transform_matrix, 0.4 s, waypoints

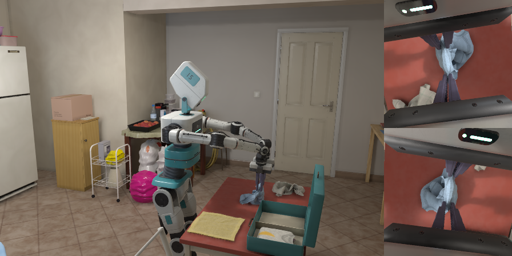R 577 -71 93, -3 7 -100, 100 -1 -3, 15. L 578 32 93, -3 -7 -100, -100 1 3, 5. Base. Camera 860 -2086 895, -33 92 -21, 94 34 0
right matrix: 0.008 0.999 -0.032 0.577 0.998 -0.006 0.070 -0.071 0.069 -0.033 -0.997 0.093; gripper: 0.015
left matrix: -0.007 -0.999 -0.034 0.578 -0.998 0.010 -0.066 0.032 0.067 0.033 -0.997 0.093; gripper: 0.005
base: 0.000 0.000 0.000

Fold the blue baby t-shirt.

right matrix: 0.009 1.000 -0.030 0.577 0.998 -0.006 0.069 -0.071 0.069 -0.031 -0.997 0.092; gripper: 0.014
left matrix: -0.008 -1.000 -0.030 0.578 -0.998 0.010 -0.067 0.032 0.067 0.030 -0.997 0.093; gripper: 0.002
